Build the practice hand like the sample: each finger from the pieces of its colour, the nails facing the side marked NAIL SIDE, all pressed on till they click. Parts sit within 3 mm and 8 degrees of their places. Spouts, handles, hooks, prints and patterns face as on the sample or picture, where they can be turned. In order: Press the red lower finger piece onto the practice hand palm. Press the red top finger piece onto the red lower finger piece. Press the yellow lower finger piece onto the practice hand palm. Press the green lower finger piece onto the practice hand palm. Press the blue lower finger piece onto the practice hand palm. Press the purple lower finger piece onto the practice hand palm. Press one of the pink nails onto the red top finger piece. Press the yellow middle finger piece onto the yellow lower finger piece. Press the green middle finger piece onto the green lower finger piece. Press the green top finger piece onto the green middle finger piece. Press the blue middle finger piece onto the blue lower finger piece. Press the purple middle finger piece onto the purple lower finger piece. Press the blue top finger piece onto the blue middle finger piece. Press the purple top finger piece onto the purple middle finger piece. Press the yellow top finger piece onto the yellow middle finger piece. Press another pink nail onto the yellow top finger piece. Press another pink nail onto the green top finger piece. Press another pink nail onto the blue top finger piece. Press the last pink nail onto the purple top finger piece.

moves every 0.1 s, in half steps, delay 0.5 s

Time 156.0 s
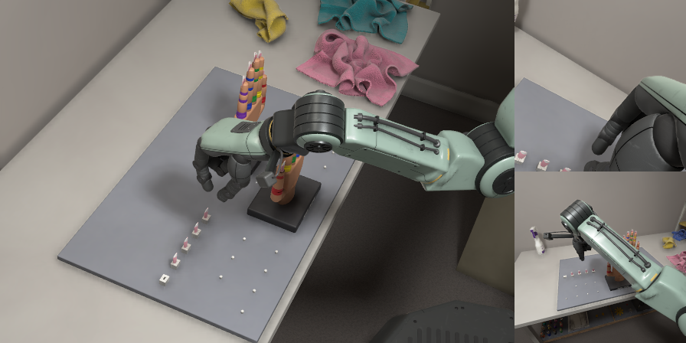C544 R508751499490599506419488558002t520542648i521573650m508552589r486548579e621725503

R493528496499498504500
R498512499
hold
hold
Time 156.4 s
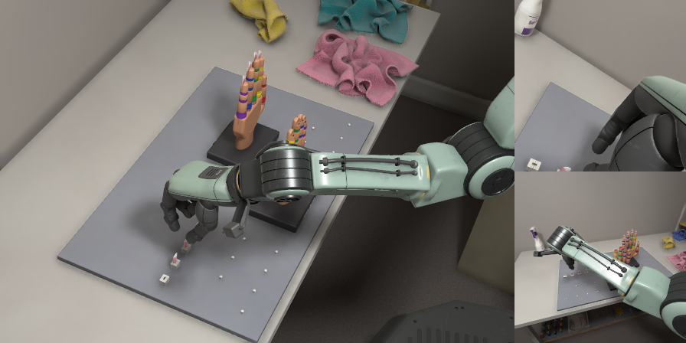C544 R496766490486599507419485556004t519539648i521574650m508553590r486548580e614722499

R502520501
R502536501t500501500i500498500
R501530503t500505500i501495500
R500514500
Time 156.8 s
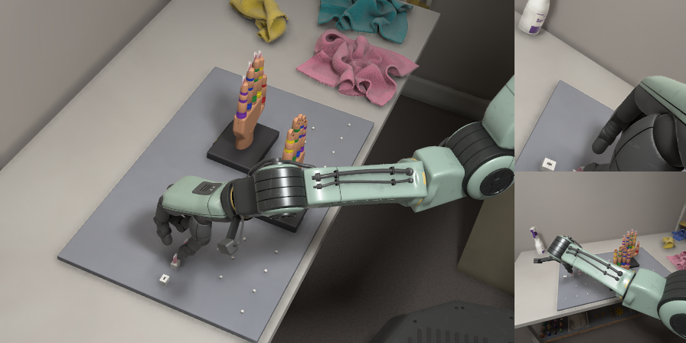C544 R495771489484599507418483555004t519539648i521574650m508553590r486548580e613722498

R500506500t500504500i501495500
Rt500504500i500495500
Ri500495500
Rt500504500i501495500
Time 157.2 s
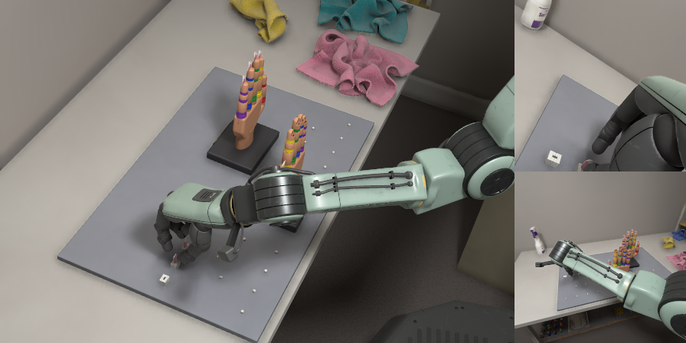C544 R495776489484599507418483555004t519540648i521573650m508553590r486548580e613722498

Rt500501500i500498500
Rt501504499i501495498m500500499r500500499
Rt501508497i501491496m500499496r500500496
Rt501511496i501492497
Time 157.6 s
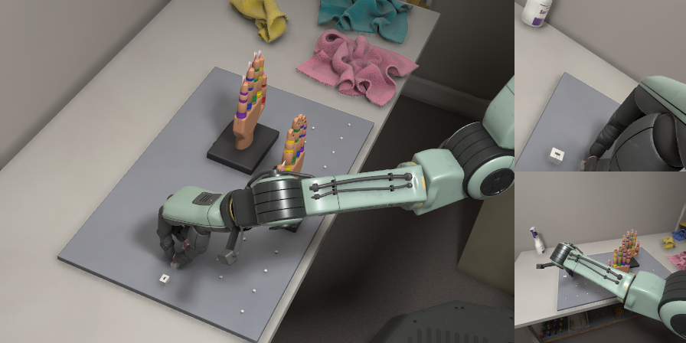C544 R495777489484599507418483555000t520545649i522566651m508553590r486548580e613722498

Rt501512495i501494497m500500496r500500496
Rt501511496i501495497m500500496r500500497
R502498501i501495498m500500496r500500497
R502486501i501496498m500500496r500501497
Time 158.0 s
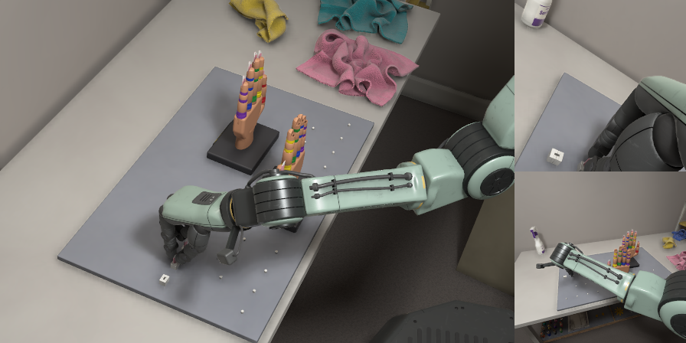C544 R495777489484599507418483555000t520545649i522562650m508553589r486548579e613722498

R504472501i501496498m500500496r500501497
R515454511
R528442522i501496498m500500497r500501497
R542432533
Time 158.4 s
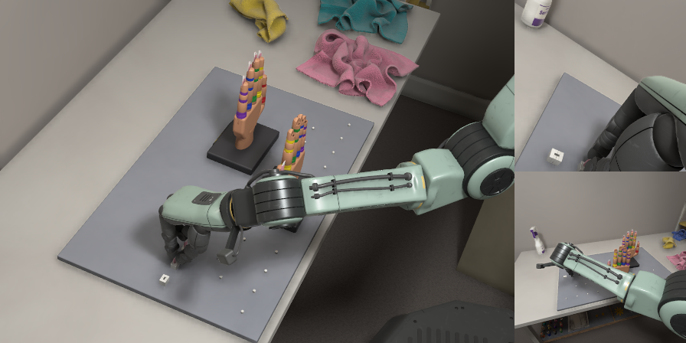C544 R495777489484599507418483555000t519545649i523561650m508552583r486548574e613722498

R552428541t502512497i500496498m500501498r500501497
R557428544
R557428544
R556428546i501496498m500501499r500501499
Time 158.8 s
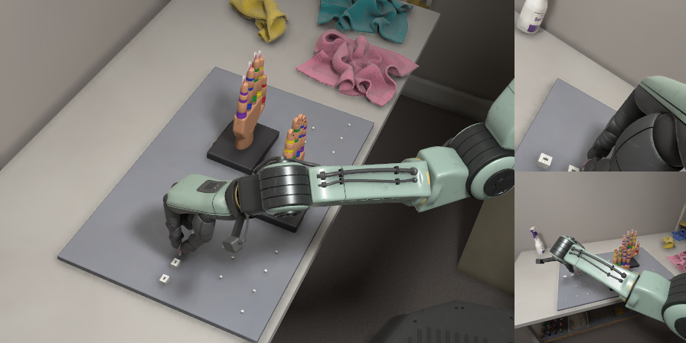C544 R497769491484598507418483555000t519544649i523561650m508552579r486549571e615723499

R556428546
R558430547
R560432548
R561434550
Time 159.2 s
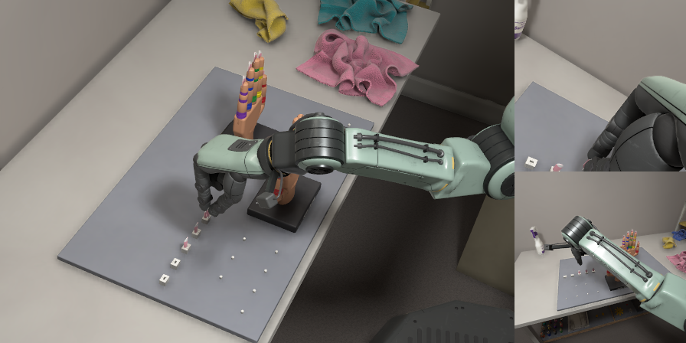C544 R509754499484598506418483555000t519545649i523561650m508553577r486551568e624726503

R561438550
R562450548
R559466545
R549486536
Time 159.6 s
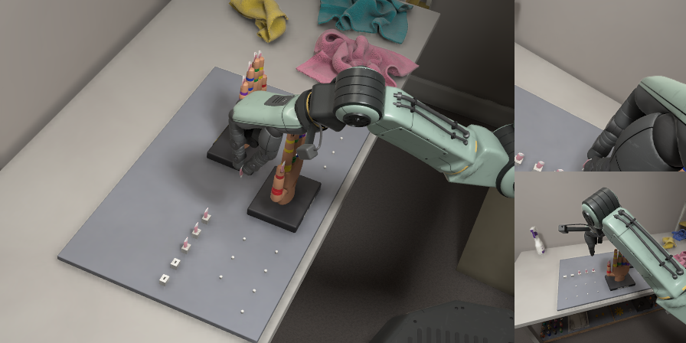C544 R521738509484598506418483555000t520545649i523561650m508554576r486552567e631728507

R536504525
R519518513
R506524506
R499518502
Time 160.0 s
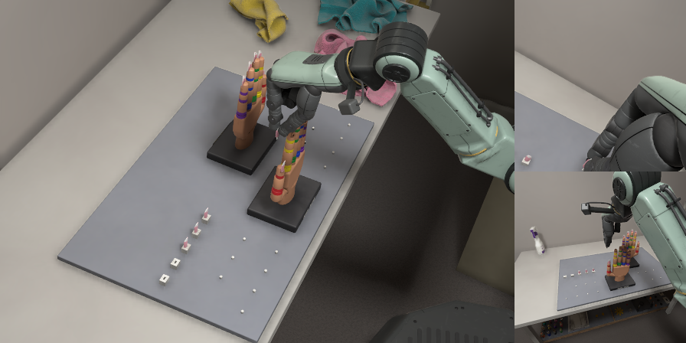C544 R535726520484598506418483555000t520545649i523561650m508554576r486552567e637729509

hold
hold
Rt503512496i500497498
hold
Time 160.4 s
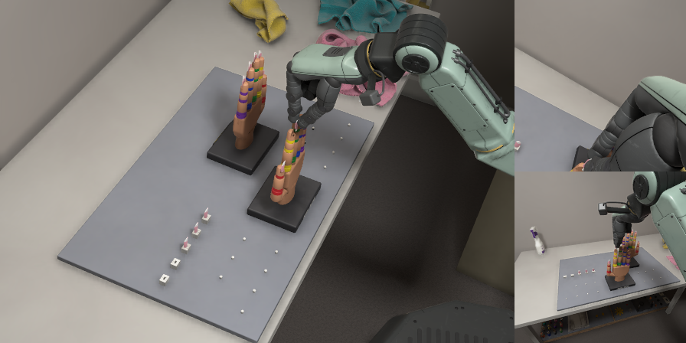C544 R541727524484599507418483555000t520545649i523561650m508554576r486552567e644730510

R499502502499502502500
R496504505499504504500
R497506503
R499506502
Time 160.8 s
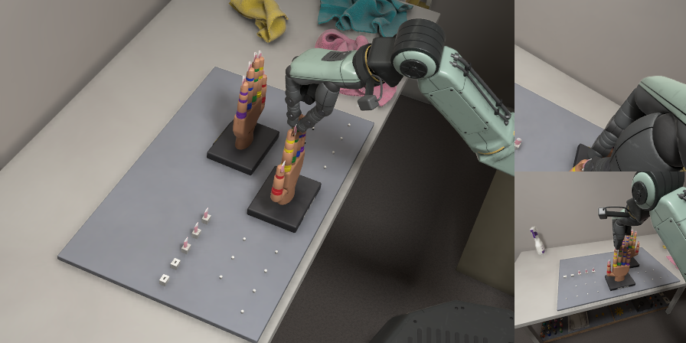C544 R541729524484599507418483555000t520545649i523561650m508554576r486552567e646730510

R500508500
R500508500
hold
hold
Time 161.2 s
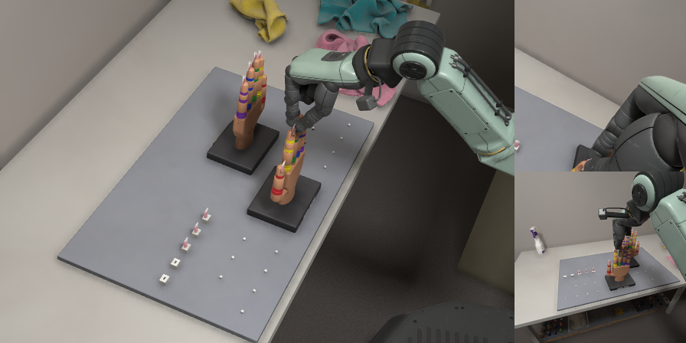C544 R541729525483598507420482557000t520545649i523561650m508554576r486552567e647730510

R500500500
hold
R500502500
R500508500
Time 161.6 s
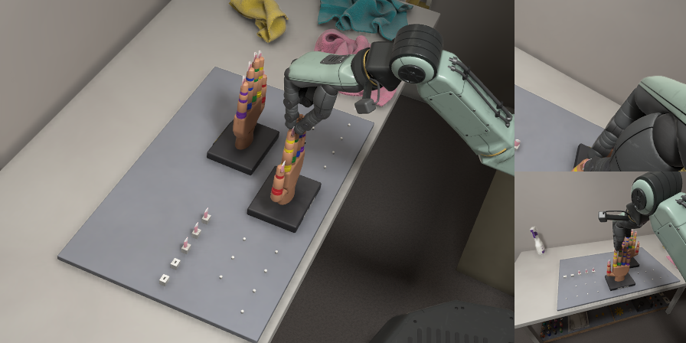C544 R541731525483598507420482557000t520545649i523561650m508554576r486552567e648730510

R500516500
R500522500
R500526500
R500526500t500510497i501493497
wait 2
R500514500t501505499i501496499
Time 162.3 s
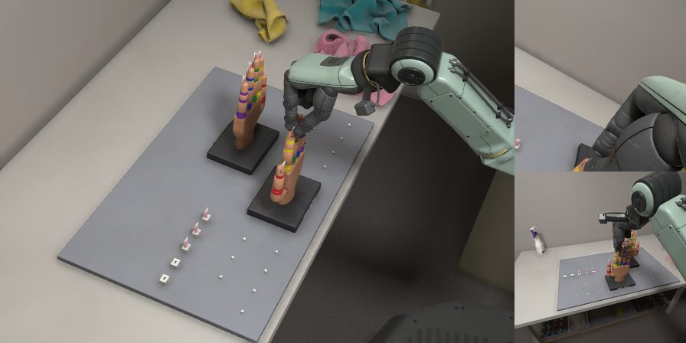C544 R541732525482598507420482557000t520545649i523561650m508554576r486552567e649730510

R500506500t501500500i500501500
R497504501
Rt500500499i499501500
Rt500500499i499502501
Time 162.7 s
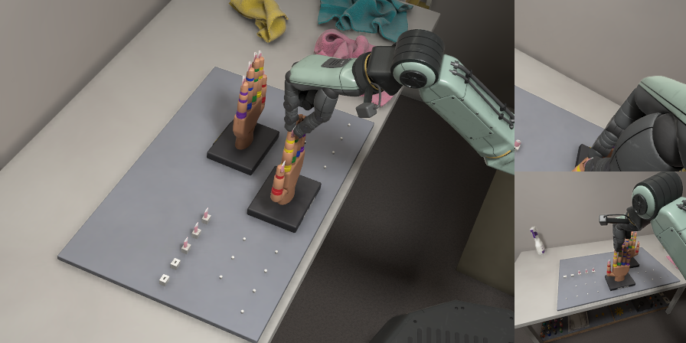C544 R541732525481598507420481557000t519546648i522562650m508554576r486552567e650730510

Rt500500499i499503501
Rt500496500i499507501m500500501r500500501
Rt500491500i498516501m500499506r500498506
Rt500491501i498514499m500498509r500497508
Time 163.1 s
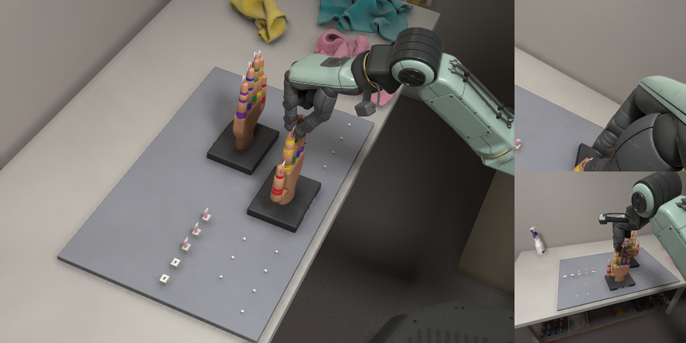C544 R541732525482598506420482557000t519544649i523561650m508554576r486552567e649730510

Rt500496501i498515498m500498509r500497508
R500498500t500500501i500502499m500500506r500499506
R500486500t500503500i500497500m500500503r500500504
R499472497m500500503r500500503
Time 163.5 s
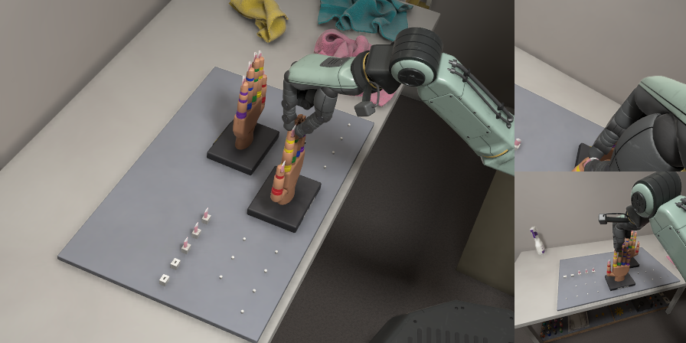C544 R541732525483598506420482557000t519542648i522564651m508554576r486552567e649730510

R491470490t500503500m500500502r500500502
R479478482
R462498470501498498500i500499500
R448518459
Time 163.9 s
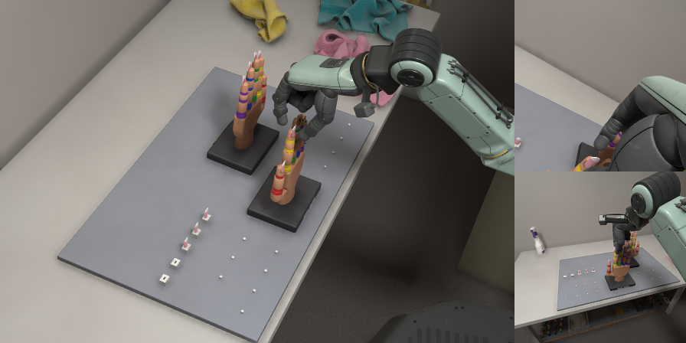C544 R541732525483598506420482557011t519535649i520579650m508552586r486548577e649730510

R437540456
R433556454
R432566458500502500500
R433572461
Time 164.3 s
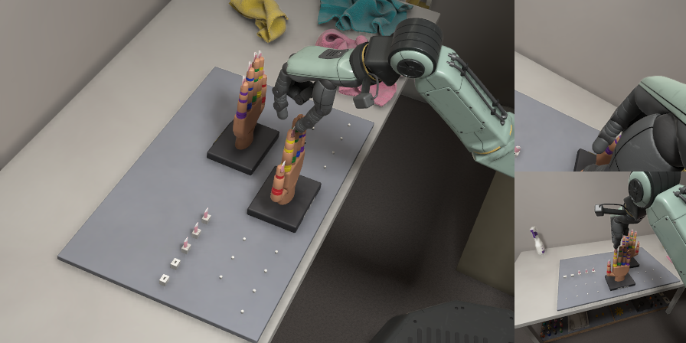C544 R538727523483598507420482557006t519538649i521574650m508552589r486548580e643730510

R437576462
R439578463
R440578465
R441576468499498502500
